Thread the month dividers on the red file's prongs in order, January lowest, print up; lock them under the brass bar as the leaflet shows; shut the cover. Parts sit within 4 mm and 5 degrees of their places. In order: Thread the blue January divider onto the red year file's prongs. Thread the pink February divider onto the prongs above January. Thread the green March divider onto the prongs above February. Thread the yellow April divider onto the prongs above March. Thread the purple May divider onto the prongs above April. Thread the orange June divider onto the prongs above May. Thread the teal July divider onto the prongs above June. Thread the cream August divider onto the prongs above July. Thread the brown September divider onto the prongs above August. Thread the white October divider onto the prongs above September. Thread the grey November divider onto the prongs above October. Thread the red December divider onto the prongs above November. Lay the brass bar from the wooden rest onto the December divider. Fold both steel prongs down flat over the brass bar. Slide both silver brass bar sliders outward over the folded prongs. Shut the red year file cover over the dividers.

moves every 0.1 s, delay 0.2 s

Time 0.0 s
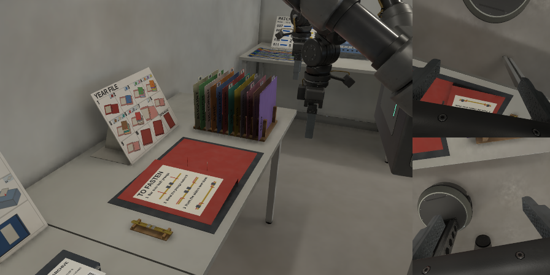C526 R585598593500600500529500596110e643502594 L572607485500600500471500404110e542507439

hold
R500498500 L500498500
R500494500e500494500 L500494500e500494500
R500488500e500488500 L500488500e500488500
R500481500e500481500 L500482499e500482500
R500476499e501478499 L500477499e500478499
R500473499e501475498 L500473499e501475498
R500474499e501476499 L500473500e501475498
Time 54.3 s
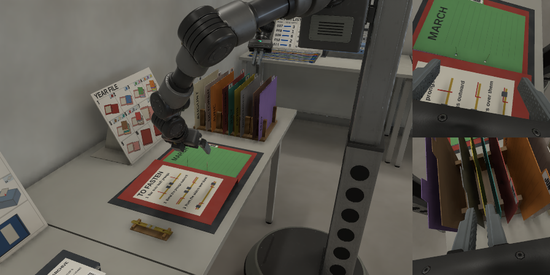C526 R557610678476574437408504540014e626520716 L487640518528571565592500461110e498537449

hold
R498510497
R496526490501499500500e482509500
R494537486
R494537486
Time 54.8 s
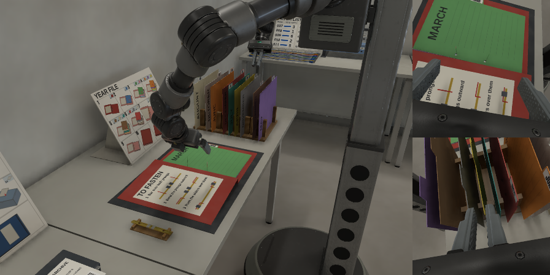C526 R556613677477574437408505540014e625521716 L487640518528571565592500461110e498537449

R496526490
R499513495
hold
hold
hold
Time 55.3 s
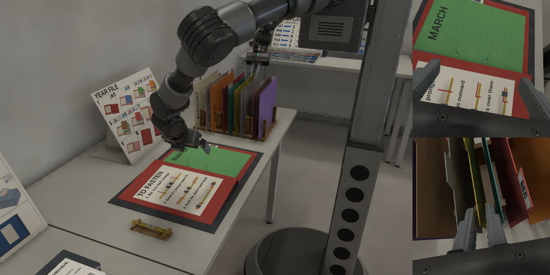C526 R554625672477575437408504539014e616527715 L487641518528571565592500461110e498537448

R499499500500500500486
hold
hold
hold
R500497498
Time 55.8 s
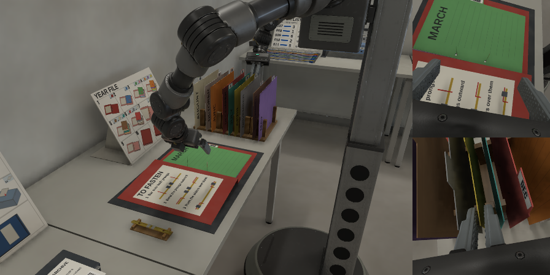C526 R554625672477575437408504539003e617527715 L487641518528571565592500461110e498537448

R497481491499500501500
R493463481497500502500
R486456469493500504500
R482461460490501504500
R476465455488502504500e491499500
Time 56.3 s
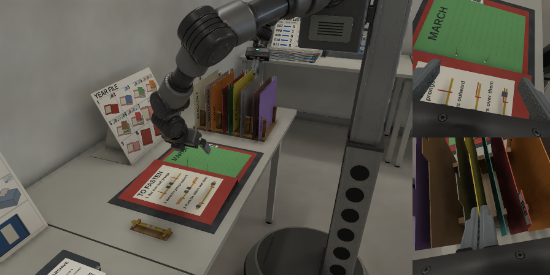C526 R553616667476573436408504539000e619525715 L487640518528571565592500461110e498537449

R473467454487502503500
R472471454486503502500
R472475454486505501500
R471479452485508500500
R470484451485510498500
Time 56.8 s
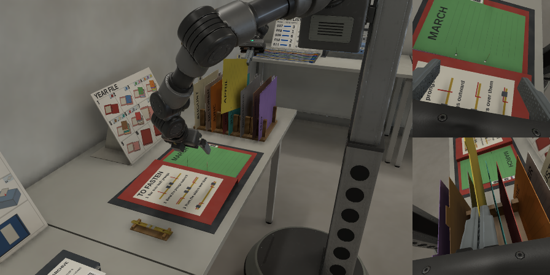C526 R541600645470557424409508542000e615525715 L487641518528571565592500461110e499538448

R472492452485512497500e473523491
R474497452486513496500e475526490
R480503455487515494500e479530488
R486506456487515493500
R493507457487515492500
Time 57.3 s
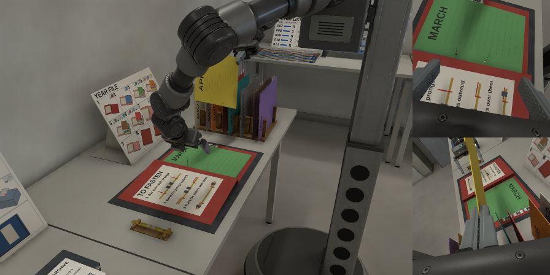C526 R529595623459541419418522553000e603534712 L487640518528571565592500461110e499537449

R498507457487514492500
R502507459488513491500
R505508459488513491500
R506507460488514491500e495539477
R507507461488514491500
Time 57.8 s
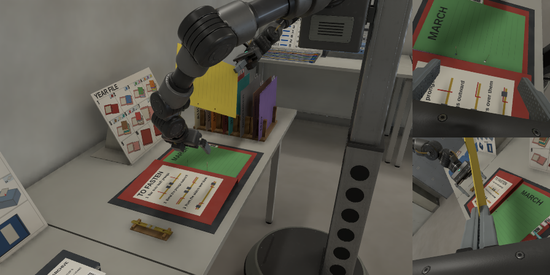C526 R526598600444531423439547564000e597552704 L487640518528571565592500461110e498537448

R507507464488514491500
R507506464488514491500
R508506465488514491500
R508507464488514492500
R509511467487514492500
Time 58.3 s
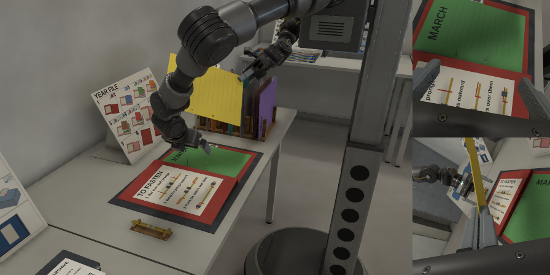C526 R529601582431527433464568564000e597572690 L487640518528571565592500461110e498537449

R510516469487514492500e521542451
R510525475487514493500e524536453
R509535480487513494500
R508546487487513494500
R507553493486512495500
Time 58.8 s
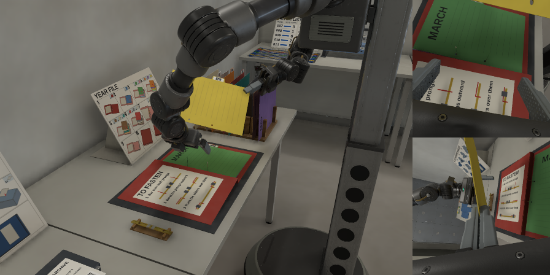C526 R534610567420524445490584553000e605594668 L487641518528571565592500461110e498537449

R506556498487511495500e521513471
R504557500488510496500e515511472
R502557501488509496500e513510469
R502554502489509496500e512510468
R501534502493506497500
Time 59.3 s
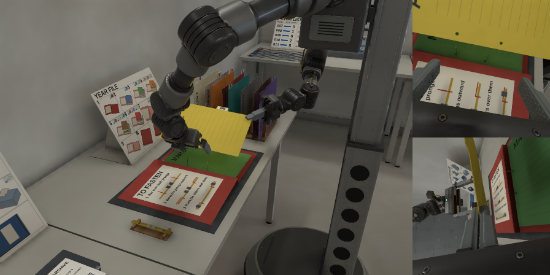C526 R536636564412521457506594533000e617603651 L487640518528571565592500461110e498537449

R501514501
hold
hold
R500500500
R500502500
